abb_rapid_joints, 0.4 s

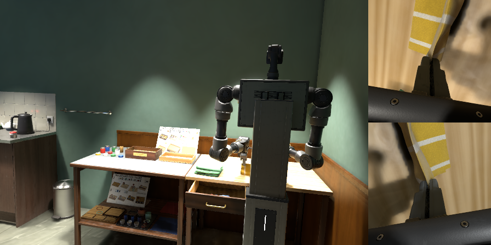R joints 4 2 -38 101 41 -79 -94, 466 -103 899, 41 7 -91, 91 0 41, 3. L joints 2 7 -32 105 21 -80 -78, 466 134 898, 42 -6 -91, -91 -1 -42, 3. Torso joints 939. Base. Camera -1502 104 1423, 96 25 -12, 26 -97 3
T_ROB_R: MoveAbsJ [4.0,2.3,-37.8,101.4,40.9,-78.7,-94.3], vmax, fine, tool0;
T_ROB_R: g_MoveTo 2.6;
T_ROB_L: MoveAbsJ [2.1,6.9,-32.3,104.6,20.6,-79.6,-77.7], vmax, fine, tool0;
T_ROB_L: g_MoveTo 2.6;
Set_torso [939.3];
Set_base [0.0,0.0,0.0];

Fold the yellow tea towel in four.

T_ROB_R: MoveAbsJ [-2.6,2.1,-36.9,101.0,37.7,-70.2,-92.8], vmax, fine, tool0;
T_ROB_R: g_MoveTo 3.3;
T_ROB_L: MoveAbsJ [-2.4,9.3,-36.0,104.0,23.2,-72.6,-76.2], vmax, fine, tool0;
T_ROB_L: g_MoveTo 3.3;
Set_base [0.1,0.0,0.0];
